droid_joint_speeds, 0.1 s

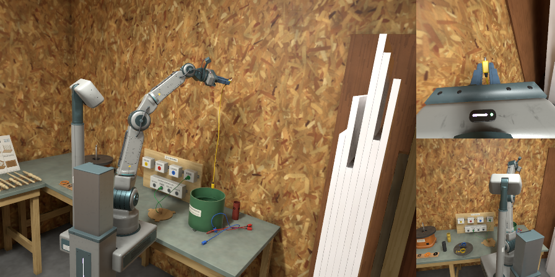R joints -15 10 -61 45 -4 51 34, 485 -326 855, 63 -75 -17, -75 -54 -38, 14. Torso joints 480. Base. Camera -1053 -821 892, 91 34 -22, 37 -93 8

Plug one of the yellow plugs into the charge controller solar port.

[-0.05, -0.02, -0.01, 0.02, -0.05, 0.00, 0.02, 1.00, 0.000, 0.000, 0.000, 0.00]
